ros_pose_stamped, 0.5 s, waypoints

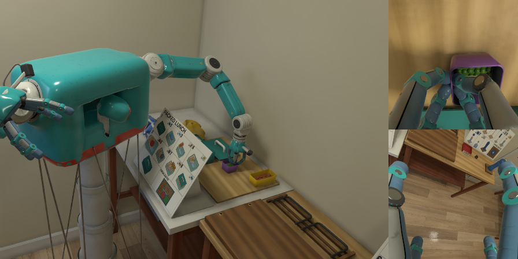R 317 -352 530, 57 52 -63, 65 -76 -5, 126, tips 0 -73 123, 72 0 123, 0 72 123, -72 0 123. L 360 533 49, -2 1 -100, 31 -95 -1, 2, tips 0 6 122, 10 0 122, 0 -9 122, -8 0 122. Base. Camera 891 -693 879, -48 75 -46, 82 57 9
right_pose: {position: {x: 0.3170, y: -0.3516, z: 0.5301}, orientation: {x: -0.851, y: -0.302, z: -0.396, w: 0.168}}
right_gripper: {position: 0.1261}
right_thumb: {thumb_x: 0.0000, thumb_y: -0.0726, thumb_z: 0.1232}
right_index: {index_x: 0.0724, index_y: 0.0000, index_z: 0.1233}
right_middle: {middle_x: 0.0000, middle_y: 0.0724, middle_z: 0.1233}
right_ring: {ring_x: -0.0724, ring_y: 0.0000, ring_z: 0.1233}
left_pose: {position: {x: 0.3604, y: 0.5331, z: 0.0488}, orientation: {x: -0.988, y: -0.154, z: 0.008, w: 0.005}}
left_gripper: {position: 0.0017}
left_thumb: {thumb_x: 0.0000, thumb_y: 0.0056, thumb_z: 0.1220}
left_index: {index_x: 0.0103, index_y: 0.0000, index_z: 0.1221}
left_middle: {middle_x: 0.0000, middle_y: -0.0095, middle_z: 0.1216}
left_ring: {ring_x: -0.0080, ring_y: 0.0000, ring_z: 0.1215}
base: {forward: 0.0000, left: 0.0000, turn_left: 0.000}

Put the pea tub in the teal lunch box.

right_pose: {position: {x: 0.3165, y: -0.3513, z: 0.5301}, orientation: {x: -0.851, y: -0.302, z: -0.396, w: 0.167}}
right_ring: {ring_x: -0.0723, ring_y: 0.0000, ring_z: 0.1233}
left_pose: {position: {x: 0.3604, y: 0.5331, z: 0.0738}, orientation: {x: -0.988, y: -0.154, z: 0.008, w: 0.005}}
left_gripper: {position: 0.0000}
left_thumb: {thumb_x: 0.0000, thumb_y: -0.0120, thumb_z: 0.1114}
left_index: {index_x: -0.0014, index_y: 0.0000, index_z: 0.1159}
left_middle: {middle_x: 0.0000, middle_y: 0.0019, middle_z: 0.1151}
left_ring: {ring_x: 0.0022, ring_y: 0.0000, ring_z: 0.1154}
